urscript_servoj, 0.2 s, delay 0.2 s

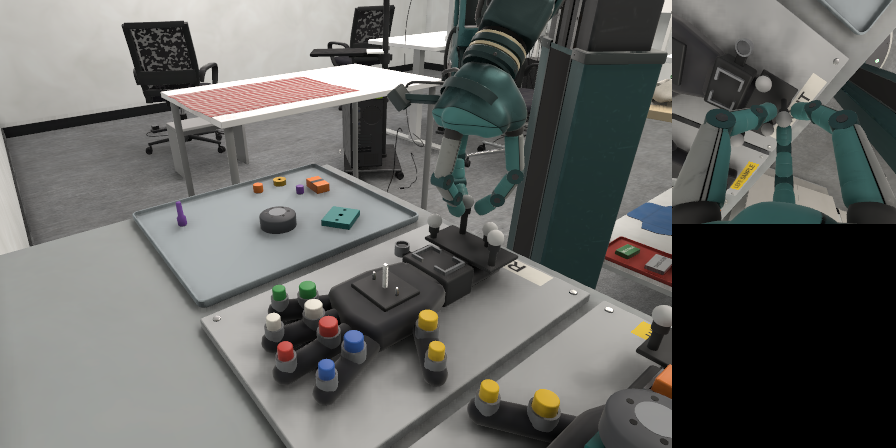R joints -93 3 125 -29 -98 -143, 116 330 93, 0 0 -100, -72 -70 0, 18, tips 0 -18 151, 15 9 152, -14 8 152. Torso joints 717. Base. Camera 211 845 332, 12 -88 -47, -99 -12 -3
servoj([-1.6207, 0.0513, 2.1757, -0.5062, -1.7041, -2.5003])
rq_move(224)
set_thumb([0.000, -0.018, 0.151])
set_index([0.015, 0.009, 0.152])
set_middle([-0.014, 0.008, 0.152])
set_torso([0.717])
set_base([0.000, 0.000, 0.0000])

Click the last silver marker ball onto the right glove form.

servoj([-1.6209, 0.0661, 2.1984, -0.5091, -1.7363, -2.5183])
rq_move(217)
set_thumb([0.000, -0.020, 0.152])
set_index([0.017, 0.009, 0.152])
set_middle([-0.016, 0.010, 0.152])
set_base([0.000, 0.000, 0.0003])
